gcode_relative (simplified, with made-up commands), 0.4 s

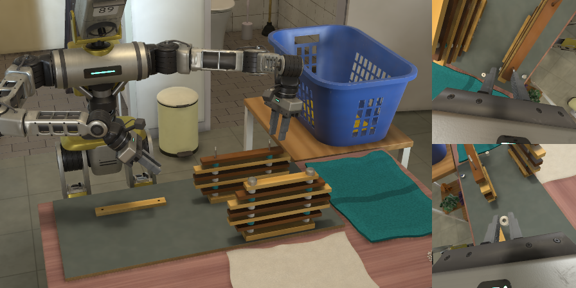R 463 86 171, 15 70 -70, 98 -21 0, 19. L 469 451 227, 4 -15 -99, -96 -29 0, 33. Base. Camera 1993 -218 1112, -83 26 -49, 30 95 1

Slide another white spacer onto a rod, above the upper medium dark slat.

T1 G91 G1 X-18.3 Y85.9 Z31.5 A0.0 B0.0 C0.0 S12.8
T2 G91 G1 X18.4 Y44.0 Z-31.4 A-6.0 B-1.9 C12.3 S32.9
